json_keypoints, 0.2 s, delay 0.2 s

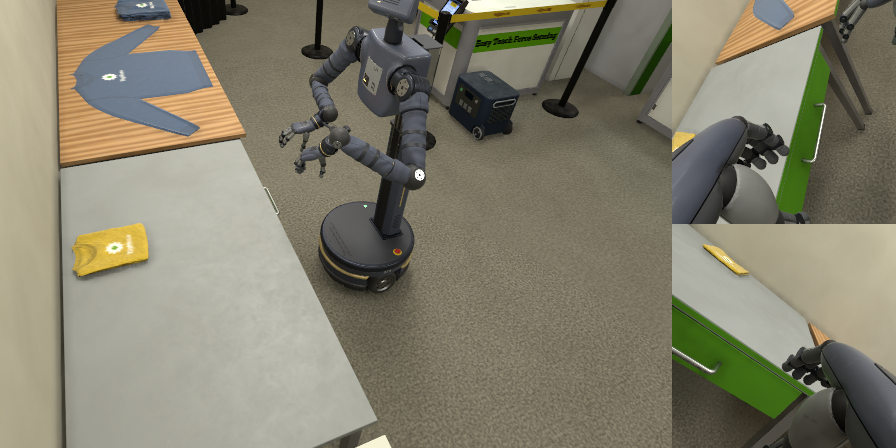R 428 -82 862, 43 0 -90, 90 -2 43, 87, tips 15 -4 125, 21 99 126, 4 98 125, -13 98 122, -28 98 106. L 469 247 977, 0 0 -100, -64 77 0, 62, tips 15 -9 125, 21 -86 126, 4 -85 125, -13 -85 122, -27 -88 109. Base. Camera 1016 1497 2026, -34 -63 -69, -91 40 8
{"right": {"points": [376.1, -82.0, 970.6, 379.7, -81.1, 839.2, 476.4, -82.9, 885.7], "thumb": [14.9, -4.2, 124.6], "index": [21.1, 98.6, 125.7], "middle": [3.6, 97.5, 125.3], "ring": [-12.8, 98.0, 122.1], "little": [-27.5, 98.0, 105.7]}, "left": {"points": [468.9, 246.9, 1097.3, 442.9, 278.5, 977.4, 495.0, 215.7, 977.2], "thumb": [14.7, -8.7, 124.6], "index": [21.4, -85.5, 125.6], "middle": [3.5, -84.8, 125.4], "ring": [-13.0, -85.4, 121.6], "little": [-27.1, -88.2, 109.4]}, "base": [0.0, 0.0, 0.000]}

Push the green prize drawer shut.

{"right": {"points": [374.6, -84.9, 972.4, 377.2, -84.1, 840.8, 474.9, -86.1, 887.2], "thumb": [15.0, -4.6, 124.6], "index": [21.0, 98.8, 125.8], "middle": [3.7, 98.2, 125.3], "ring": [-12.7, 98.6, 122.1], "little": [-27.5, 98.8, 105.5]}, "left": {"points": [468.8, 247.0, 1097.3, 442.8, 278.7, 977.4, 495.0, 215.8, 977.3], "thumb": [14.7, -8.4, 124.5], "index": [21.3, -85.0, 125.6], "middle": [3.6, -85.0, 125.5], "ring": [-13.0, -85.6, 121.7]}, "base": [-0.1, 0.0, 0.000]}
